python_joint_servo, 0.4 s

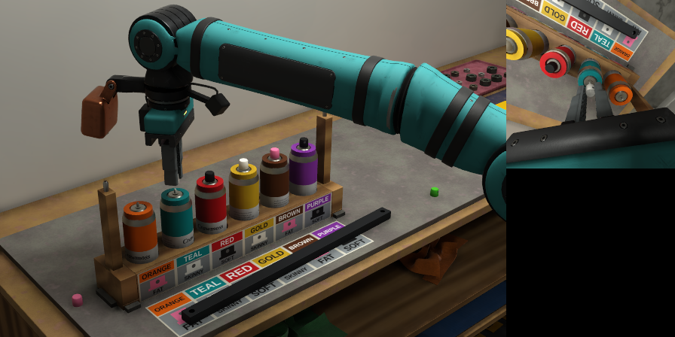R joints -5 8 76 0 95 -17, 734 60 191, 0 0 -100, -38 92 0, 15. Base. Camera 29 897 738, 49 -75 -44, -84 -55 -1
arm.servo_j([-0.090, 0.145, 1.332, -0.001, 1.660, -0.301])
arm.gripper.move(0.015)
base.move(0.000, 0.000, 0.000)

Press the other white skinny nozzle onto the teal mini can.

arm.servo_j([-0.089, 0.140, 1.374, -0.001, 1.624, -0.302])
arm.gripper.move(0.000)
